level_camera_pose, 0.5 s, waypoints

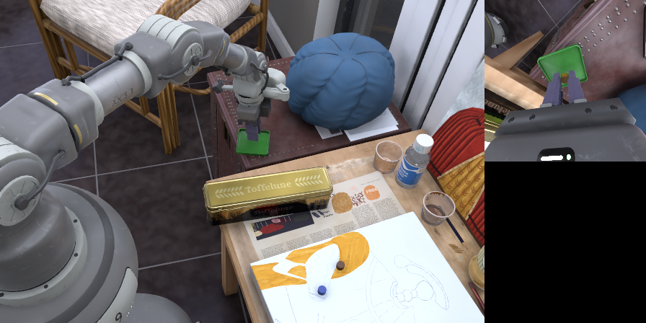R 54 992 883, 10 99 -3, 26 0 97, 16. Camera 1021, 2 78 62, 100 -2 0
R513748471510599497526500597016

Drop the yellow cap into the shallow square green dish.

R513753471510599497527500596038
